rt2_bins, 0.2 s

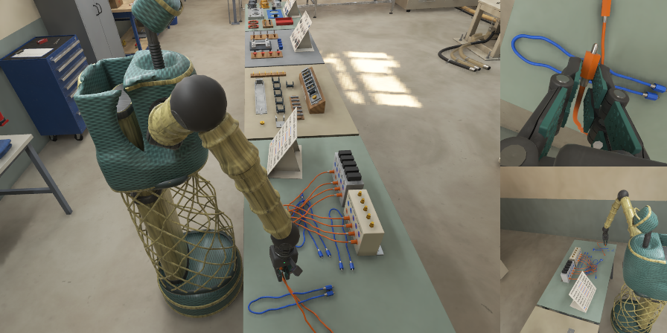R 429 -614 154, -1 7 -100, 99 14 0, 14. Base. Camera 307 -1196 1141, 4 76 -65, 99 -10 -5

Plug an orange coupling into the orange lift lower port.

0 138 119 173 128 127 100 255 128 128 128
